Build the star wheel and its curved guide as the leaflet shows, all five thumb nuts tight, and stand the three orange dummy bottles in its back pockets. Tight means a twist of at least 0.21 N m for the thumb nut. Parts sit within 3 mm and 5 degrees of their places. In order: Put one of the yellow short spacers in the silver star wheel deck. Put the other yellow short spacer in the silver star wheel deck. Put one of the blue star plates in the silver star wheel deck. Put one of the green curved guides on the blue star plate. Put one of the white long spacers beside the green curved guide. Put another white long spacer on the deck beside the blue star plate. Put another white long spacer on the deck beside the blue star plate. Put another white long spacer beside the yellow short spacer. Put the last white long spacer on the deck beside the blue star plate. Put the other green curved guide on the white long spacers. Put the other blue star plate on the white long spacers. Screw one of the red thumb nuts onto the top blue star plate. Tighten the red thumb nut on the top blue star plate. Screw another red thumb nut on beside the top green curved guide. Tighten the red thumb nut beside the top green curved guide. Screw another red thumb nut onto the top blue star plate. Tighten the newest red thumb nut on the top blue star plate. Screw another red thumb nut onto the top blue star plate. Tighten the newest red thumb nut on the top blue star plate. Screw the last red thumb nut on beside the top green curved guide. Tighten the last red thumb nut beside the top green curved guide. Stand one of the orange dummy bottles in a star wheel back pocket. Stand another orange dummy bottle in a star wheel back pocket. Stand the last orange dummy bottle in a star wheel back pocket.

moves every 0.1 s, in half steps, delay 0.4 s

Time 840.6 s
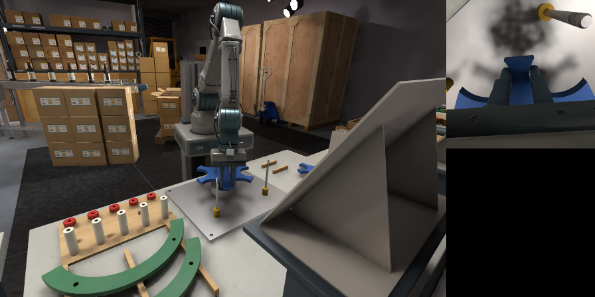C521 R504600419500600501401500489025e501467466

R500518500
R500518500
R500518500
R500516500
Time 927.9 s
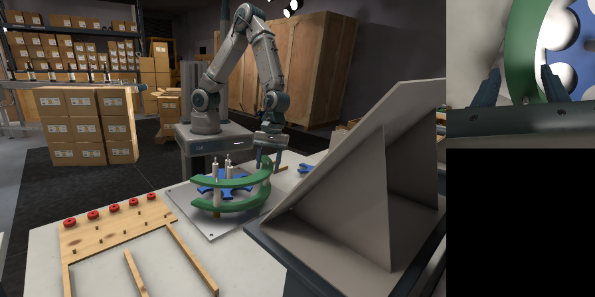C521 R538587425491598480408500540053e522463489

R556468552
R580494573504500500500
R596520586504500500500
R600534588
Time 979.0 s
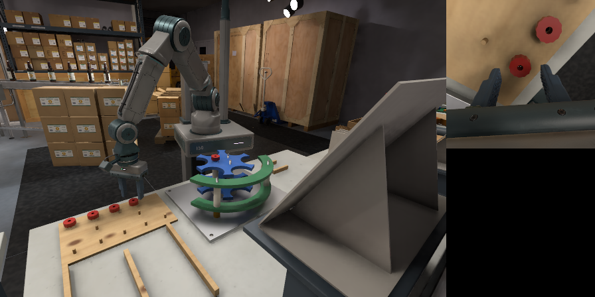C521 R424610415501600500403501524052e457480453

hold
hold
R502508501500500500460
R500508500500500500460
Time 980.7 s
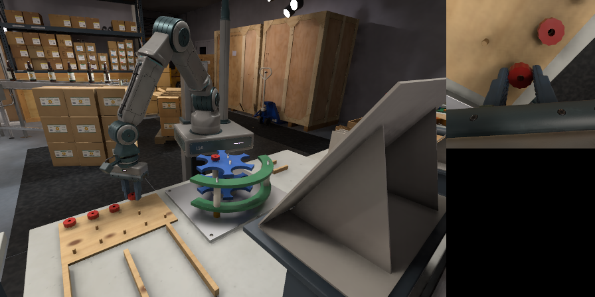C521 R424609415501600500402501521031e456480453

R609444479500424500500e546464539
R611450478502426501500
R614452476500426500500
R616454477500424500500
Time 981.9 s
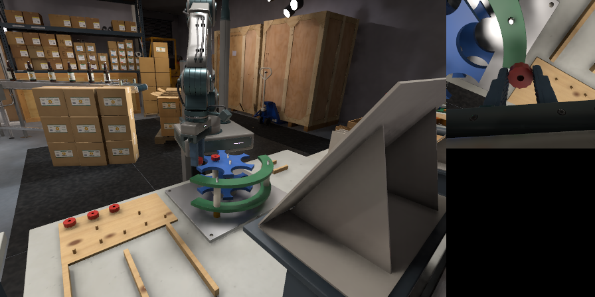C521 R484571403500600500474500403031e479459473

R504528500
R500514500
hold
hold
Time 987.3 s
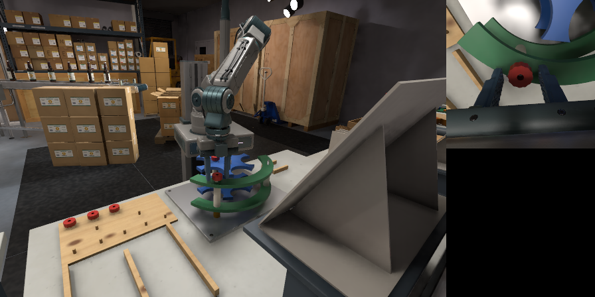C521 R495582401500600501595499530045e525477468

R500508500501380498500
R500508500500380500500
R500506500498378499500
R500508500501378498500
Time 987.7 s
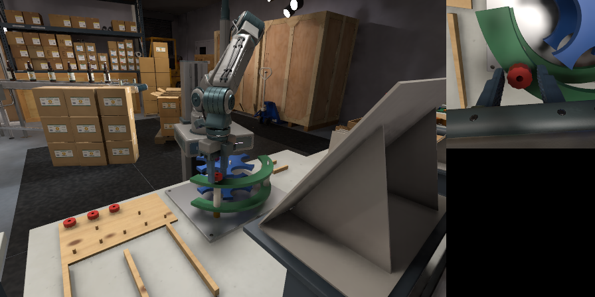C521 R495583401500600501559499581043e519474468

R498508499501380498500
R498508499500380500500
R500506500498380499500
R499508502500380500500
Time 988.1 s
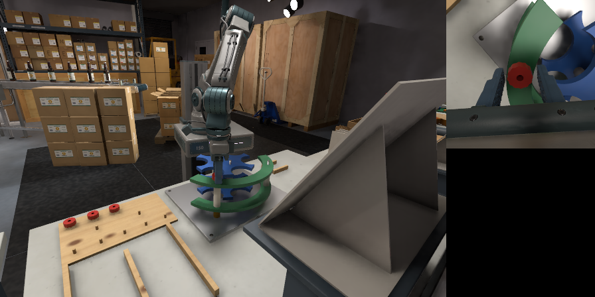C521 R496583401500600501478499598043e510470467

R500508500500380500500
R500508500500380500500
R500508500501380498500e469496496
R500508500500380500500e469498496
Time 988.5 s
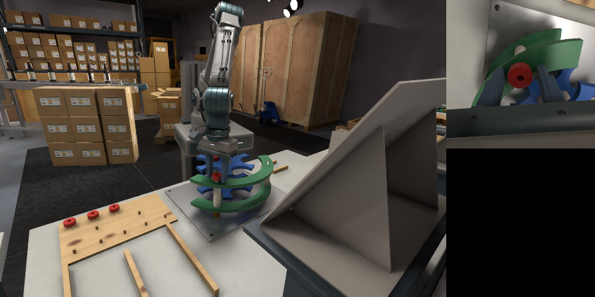C521 R496583401500600501413500549043e502467466

R500508500500378500500e467498495
R500506500500378500500
R498508499500380500500
R500508500500380500500
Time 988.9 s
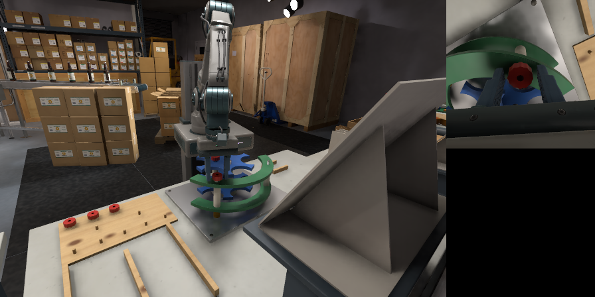C521 R495583401501600501406501467043e494466466

R500508500500380500500
R500508500500380500500
R500508500500380500500
R500508500500380500500
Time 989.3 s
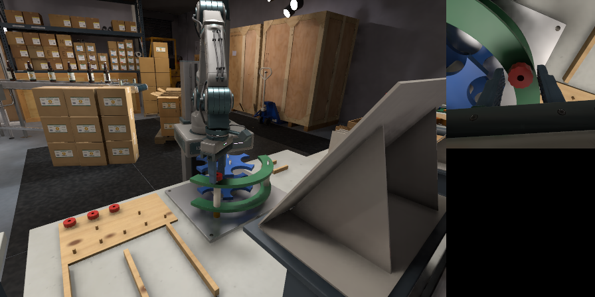C521 R495583401500600501462501407043e487465465

R500508500500380500500
R499508502500380500500
R497510501500380500500
R500510500503386499460
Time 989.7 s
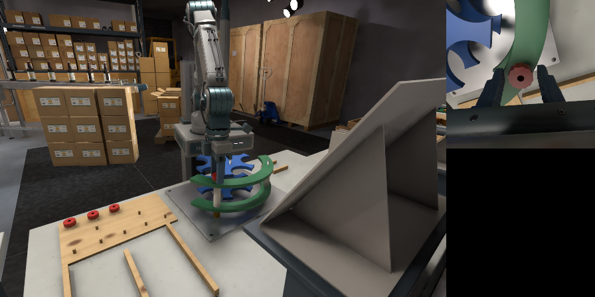C521 R496583401500600501544501410043e480466464

R500508500503424499460
R501506498500474500460
R497508501498542499490
R499508502500596500490
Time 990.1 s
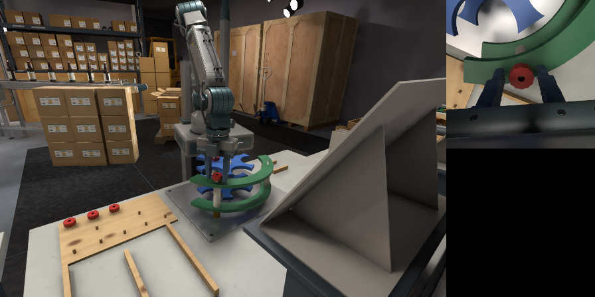C521 R495583401500600501596500473043e472467463

R499508502500624500490
R499508502500630500500
R499508502500628500500
R499506502499628502500
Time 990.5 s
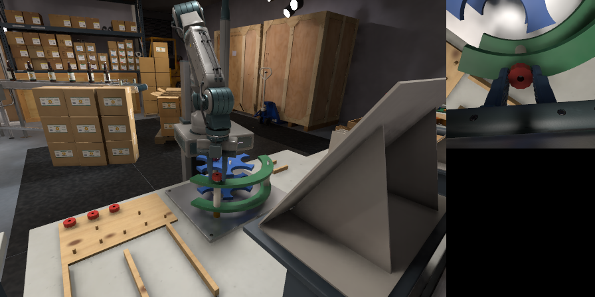C521 R496583401501600501597500477029e469468462

R499506502502628501500
R499506502500630500500
R500506500500628500500
R500506500502628501500e548500505
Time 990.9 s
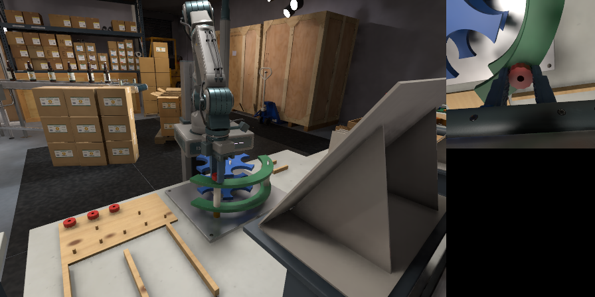C521 R496583401501600501543501410029e477466463

R500506500502628501500
R500506500502628501500
R500506500500628500500
R500506500500628500500
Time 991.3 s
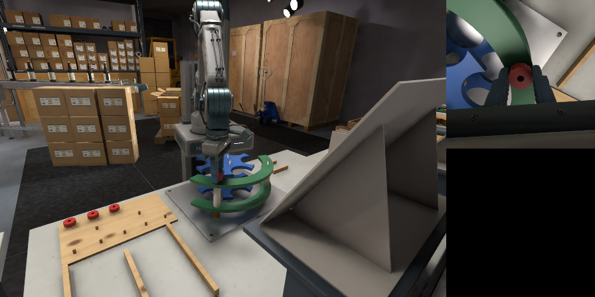C521 R496583401501600501456501410029e485465465

R500506500500628500500
R499506502502628501500
R499506502502628501500
R499506502502628501500
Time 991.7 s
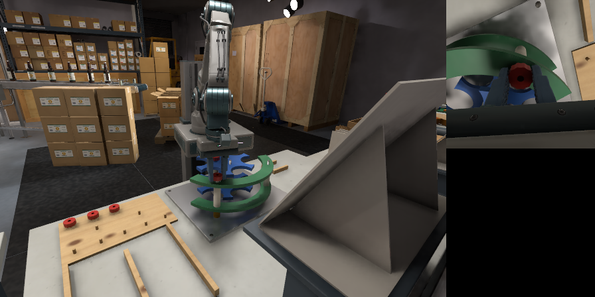C521 R496583401501600501402501478029e494466465

R499506502502628501500
R499506502502628501500
R499506502502628501500
R499506502502628501500e552522505
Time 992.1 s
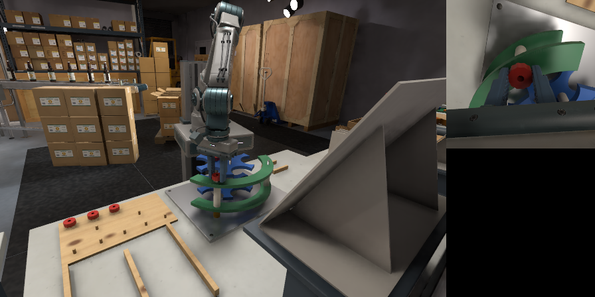C521 R496583401501600501422500563029e501467466

R499508502502628501500
R499508502502628501500
R501508503502628501500
R501508503502620501500
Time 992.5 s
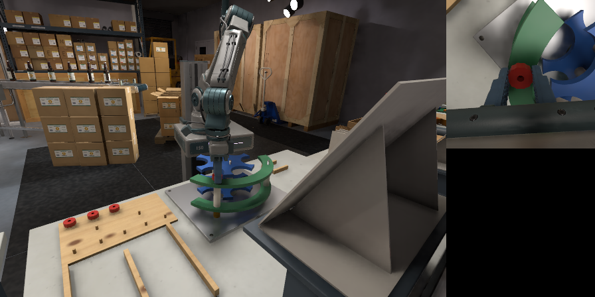C521 R495583401501600501501499600029e510470467

R501506503502578501500
R501506503502532501500
hold
hold
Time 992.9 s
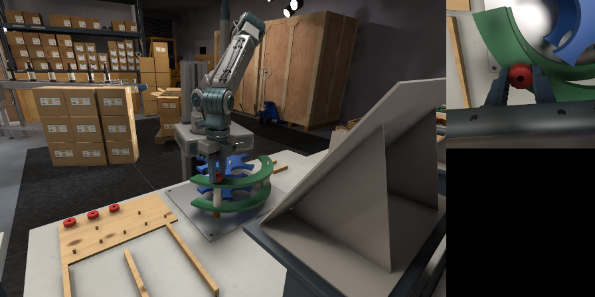C521 R495583400501600500578499562029e520475468

R501506503502498501514
R501506503502488501500
R499508502502446501500
R497510501501402498500
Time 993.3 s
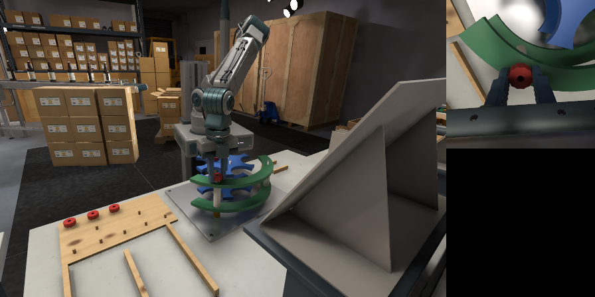C521 R495583400500600501591500541029e524477468

R498508499501378498500
R498506499500372500500
R500506500500372500500
R500508500499372497500
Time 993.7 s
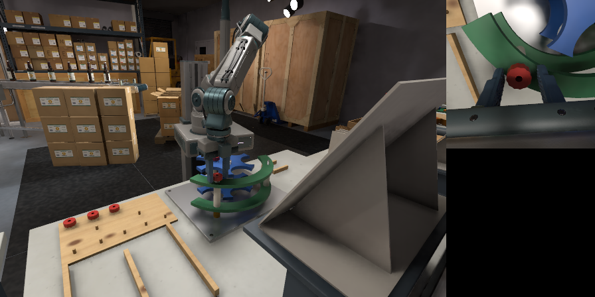C521 R496583401500600501579499561043e523476468

R500508500501372498500
R500508500500372500500
R500508500500374500500
R498506499500374500500
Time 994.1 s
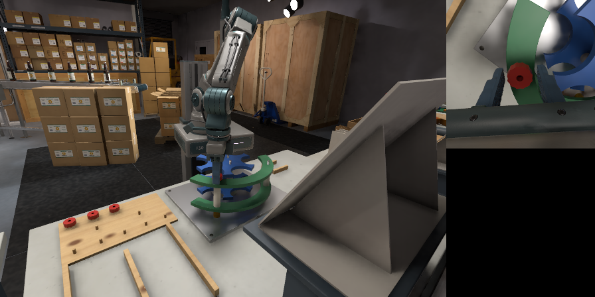C521 R496583401500600501502499600043e513471467

R498506499501374498500
R500508500501372498500e465492496
R500508500500372500500
R500508500500374500500
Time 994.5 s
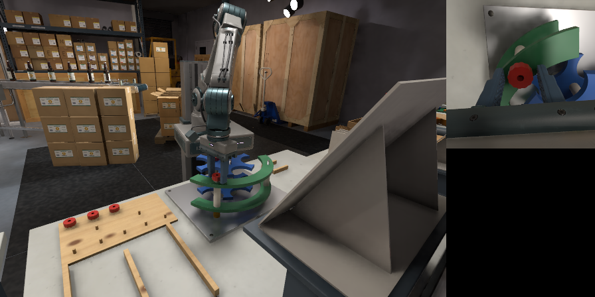C521 R496583401500600501424499565043e504468467

R500508500500374500500
R498508499501374498500
R500508500501372498500
R500508500500372500500
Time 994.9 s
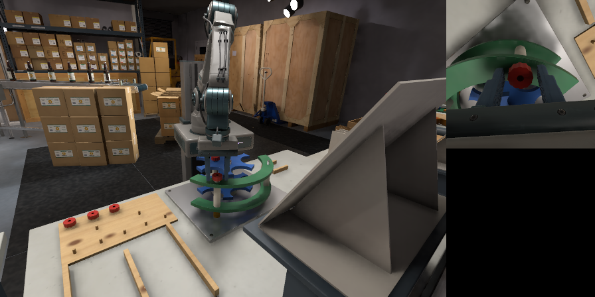C521 R496583401500600501402500481043e496466466

R500508500498372499500
R500508500500374500500
R500508500500374500500
R500508500500374500500
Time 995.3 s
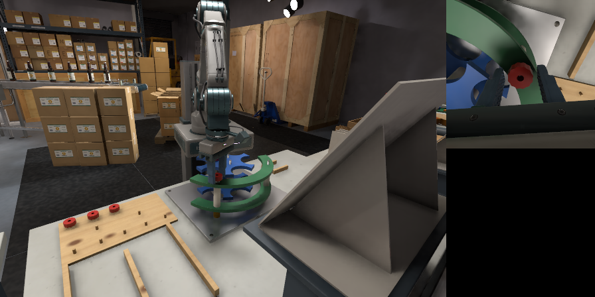C521 R495583401500600502453502412043e488466465

R500508500500372500500
R499508502501372498500
R500508500501374498500
R498508499500382500460
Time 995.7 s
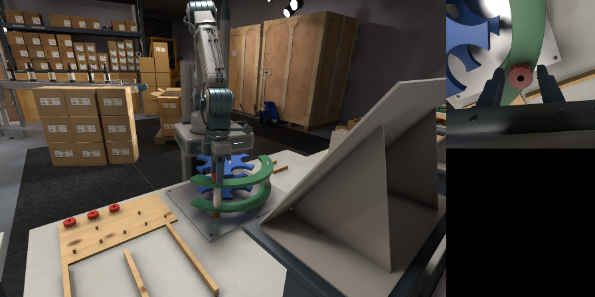C521 R496583401500600501539501408043e480466464

R500508500500420500460
R500508500500472500468
R499508502500542500500
R499510502500596500500
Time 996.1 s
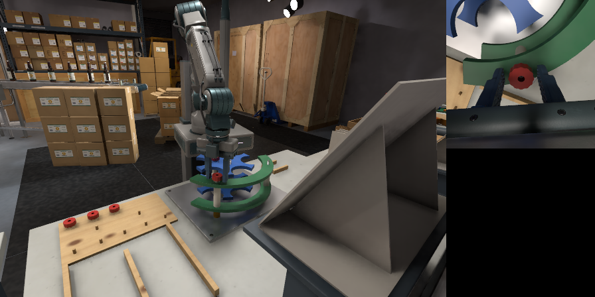C521 R495583401501600501596500472043e471467462

R499508502500624500500
R499508502500630500500
R499508502500630500500e549492508
R499508502500628500500
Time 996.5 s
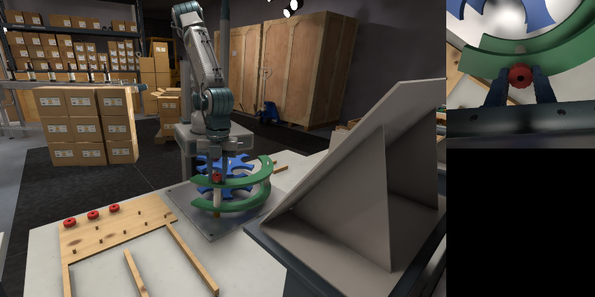C521 R496583401500600501597500477030e469468462

R499508502500628500500
R499508502500628500500
R500508500502628501500
R500508500502628501500
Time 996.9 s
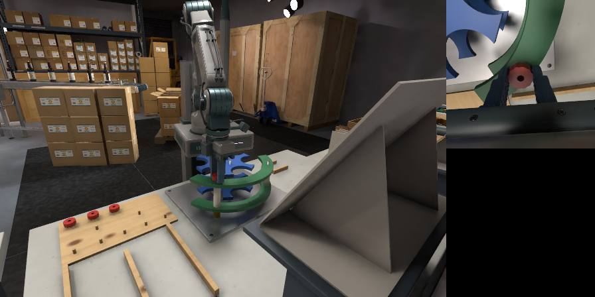C521 R496583401501600501543501410030e477466463

R500508500500628500500
R500508500500628500500
R500508500500628500500
R500508500502628501500
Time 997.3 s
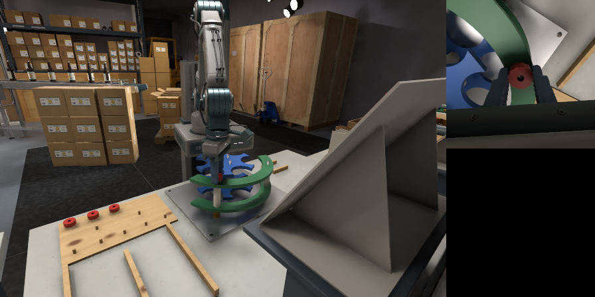C521 R495583401501600501456501410030e485466464

R500508500502628501500
R500508500500628500500
R500508500499628502500
R499508502499628502500e550512506
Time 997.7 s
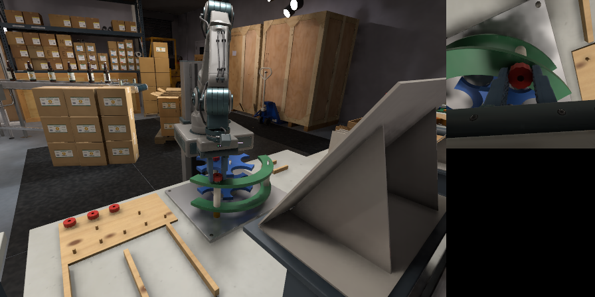C521 R496583401501600501402501478030e493466465

R499508502500628500500e552514507
R499508502502628501500e550516506
R499508502502628501500
R499508502502628501500
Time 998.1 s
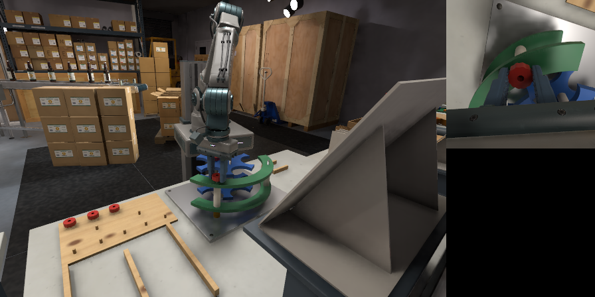C521 R496583401501600501422500563030e501467466

R499508502501628503500
R499508502501628503500
R499508502502628501500
R501508503502620501500
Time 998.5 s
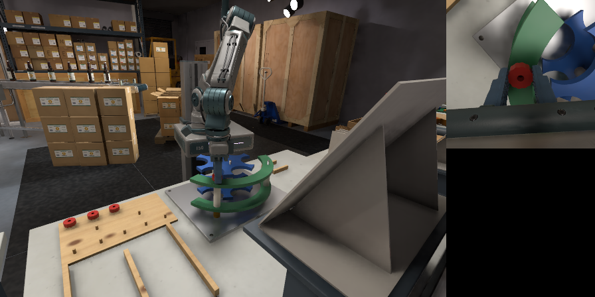C521 R496584401501600501500499600030e511470467

R501508503502578501500
R501508503502532501500
R501508503500506500500
hold
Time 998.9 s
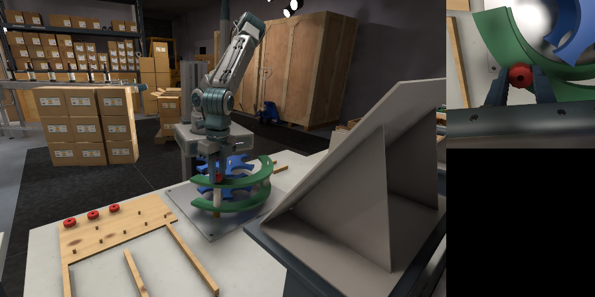C521 R495584400501600501578499562030e520475468

hold
R501508503500496500515
R501508503500486500514
R499508502500446500500
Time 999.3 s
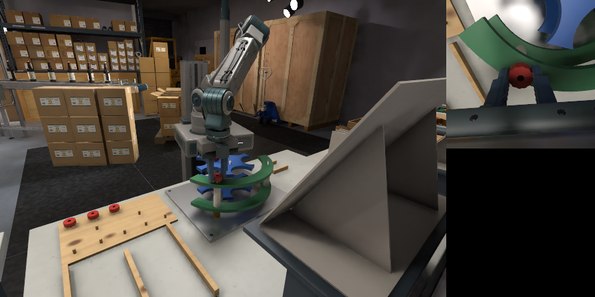C521 R495584400500600501591499541030e524477468

R497510501500402500500
R498508499500378500500
R498508499500372500500
R501506498500372500500
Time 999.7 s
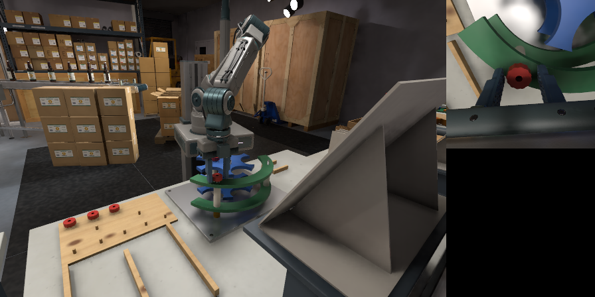C521 R496583401500600501588499547043e524477468

R500508500501372498500
R500506500501374498500
R500508500500374500500
R500508500500374500500e464488498
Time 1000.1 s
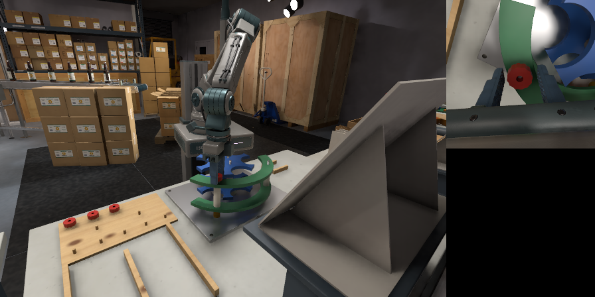C521 R495584401500600501524499597043e515472467

R500508500500372500500e463490495
R498508499501372498500e460490496
R498506499501374498500
R500506500500374500500
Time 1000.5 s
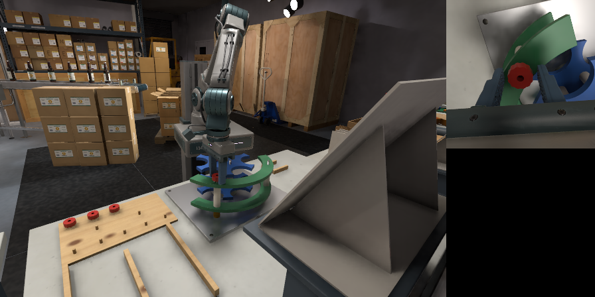C521 R496584401500600501440499580043e506469467

R500508500500372500500
R500510500500372500500
R498508499500374500500
R500506500500374500500
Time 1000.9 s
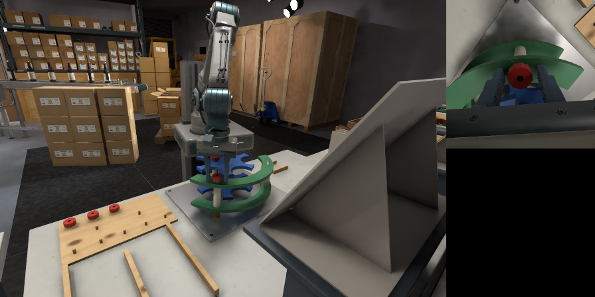C521 R495584401500600501400500504043e498467466

R500508500501374498500
R500508500501372498500
R498508499500372500500
R500508500500374500500
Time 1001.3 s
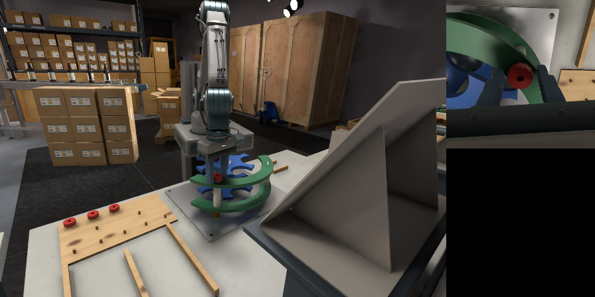C521 R495584401500600501435501424043e490466465

R500508500500374500500
R500508500500374500500
R499508502500380500460
R499510502500420500460
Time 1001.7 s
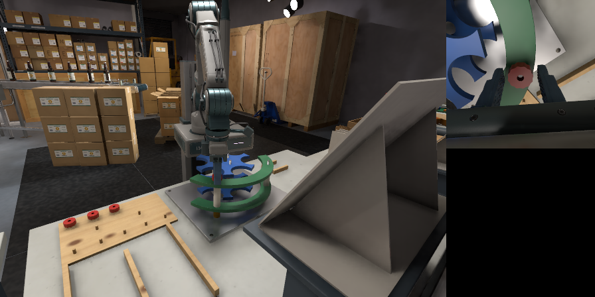C521 R495584401500600501518501402043e482466464

R500510500501474498464
R499510502500542500500
R499510502500596500500
R499510502500624500500
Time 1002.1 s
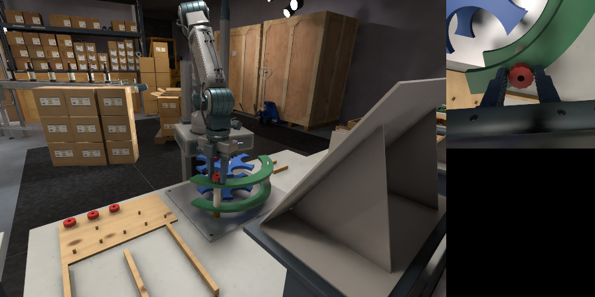C521 R496583401500600501586501448030e474467463

R499510502500630500500
R499510502500630500500
R499508502500628500500e547498507
R500508500500628500500
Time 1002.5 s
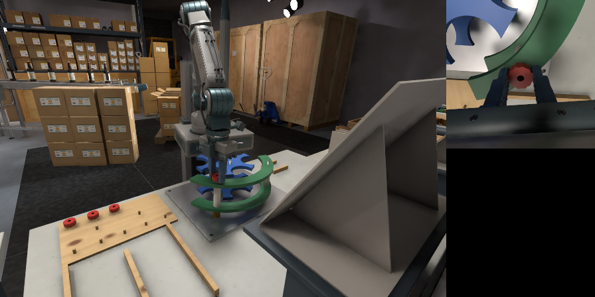C521 R496583401500600501562501422030e475467463

R500508500500630500500
R500508500502630501500
R500508500502628501500
R500508500500628500500
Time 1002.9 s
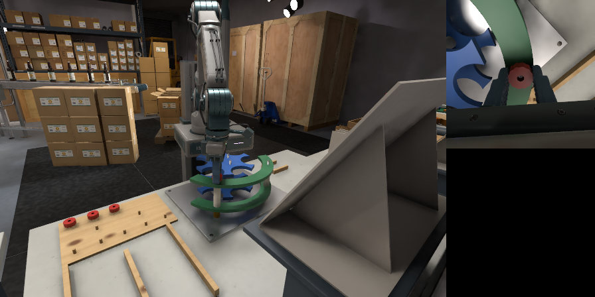C521 R496584401501600501478501403030e483466464

R500508500500628500500
R500508500500628500500
R500508500500628500500
R500508500500628500500
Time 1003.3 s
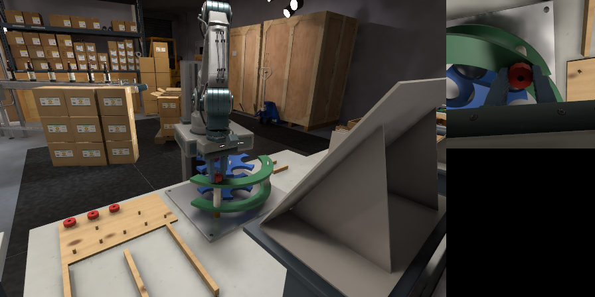C521 R495584401500600502410501457030e492466465

R499508502502628501500
R499508502502628501500
R499508502501628503500e552516505
R499510502501628503500e555520504
